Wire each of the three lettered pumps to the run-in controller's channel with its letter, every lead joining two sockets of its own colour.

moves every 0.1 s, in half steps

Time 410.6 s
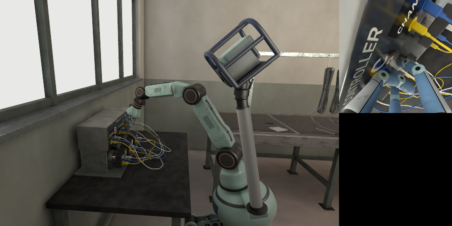C514 R433608573458591502590542495019t500528602i512504649m489504648e533542525

R502504500
R502504500
hold
hold
hold
Ri508505500m492505500
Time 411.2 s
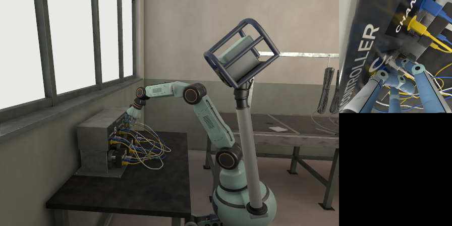C514 R434608573457590502590543495019t500528602i512502648m489503648e534542525

Ri512507500m488507500
Ri511506499m489506499
Ri507505500m493505500
Ri498501500m501502500
Ri495499500m506500501
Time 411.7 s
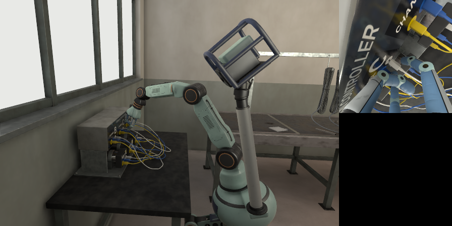C514 R434608573457590502590543495034t500528602i522509648m479509647e534542525

Ri495498500m510497501
Ri497499500m505498500
Ri498501500m501500499
Ri499501499m498501498
Rm498501499
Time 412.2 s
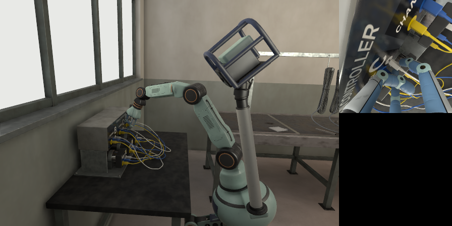C514 R434608573457590502590543495027t500528602i517508647m485508647e534542525

Rm498501500
Ri500501500m499501500
R504500500500500506500m499501500
R510502499501500512500
R516504501501502516500
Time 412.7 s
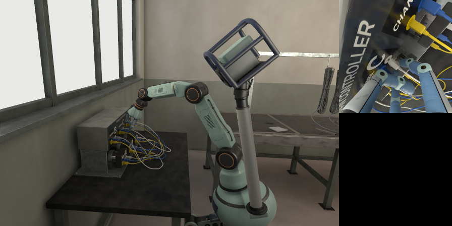C514 R435608573452588503588548495028t500528602i517509647m484509647e536540524

R518508503501502518500
R514508503501502514500
R510506501501502508500
R504504500500500504500
hold
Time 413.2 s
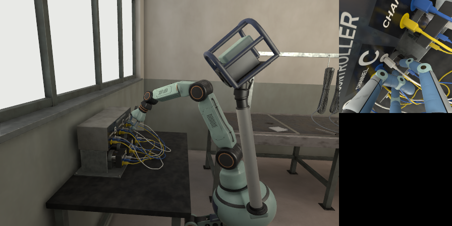C514 R438610573444583504583556495028t500528602i516509647m483509647e541537521

R500500500
hold
Ri491495500m508495500
Ri487493497m513493497
hold
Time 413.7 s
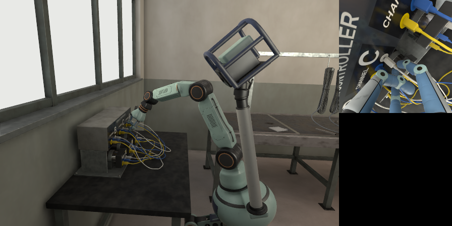C514 R438610573444583504583556495017t500528602i509505646m490505646e541537521

Rm510495496
Ri491496496m513493494
Ri487494494m517491492
Ri482494491m519490489
Ri478494488m521490487
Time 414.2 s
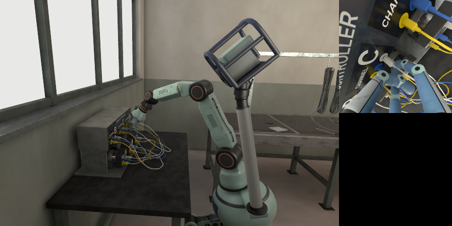C514 R438610573444583504583556495014t500528602i509501646m493502646e541537521

Ri476495486m522491484
Ri474497484m522492485
hold
hold
hold
R494500498
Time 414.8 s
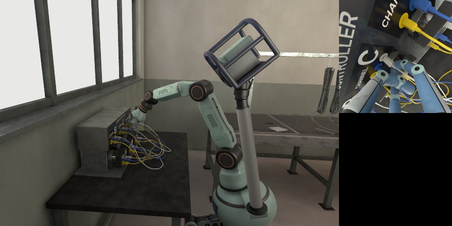C514 R438610573444583504583556495013t500528602i508501646m493502646e541537521

R490502497
R482502497
R476500498
R474500500
R472498500
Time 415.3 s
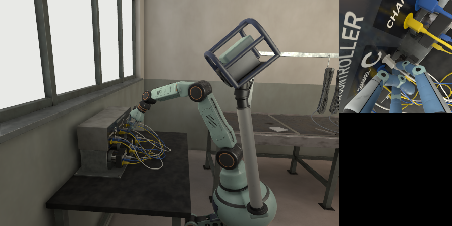C514 R435610573445583504583555495016t500528602i507506646m493507647e540538522

R474498500
R478500501500500498500
R484504501499500490500
R490504499499500484500i494487495m506486494
R492506499499500482500i491482491m508480490
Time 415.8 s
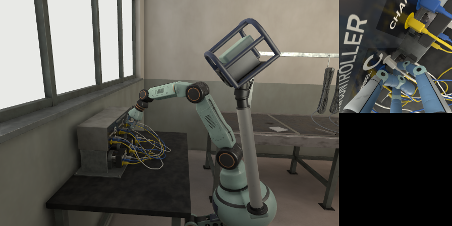C514 R435610573453588503588547494017t500528602i508507647m493507646e537540523

R494504500499500484500i487479487m511477486
Ri486478486m514476484
Ri485481486m515479484
R488494499i483484486m516483485
hold
Ri510505501m491505501
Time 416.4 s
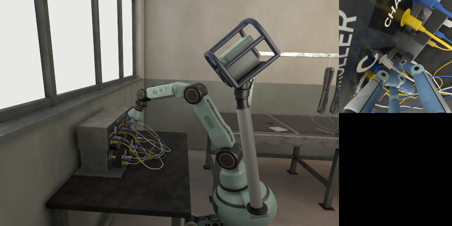C514 R436611573459591503591542494013t500528602i507499644m492499644e534541525

Ri511506499m489506499
Ri511505499m489505499
Ri512503498m488505499
Ri509503501m486505502
Ri502501502m490503504
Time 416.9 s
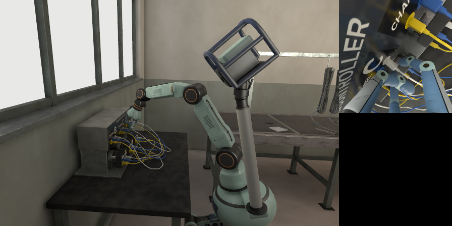C514 R434610573457590503590543494030t500528602i521506643m482506642e534542525

Ri497500502m493501505
Rm498498504
Rm499496504
Ri498499500
Rm497496502
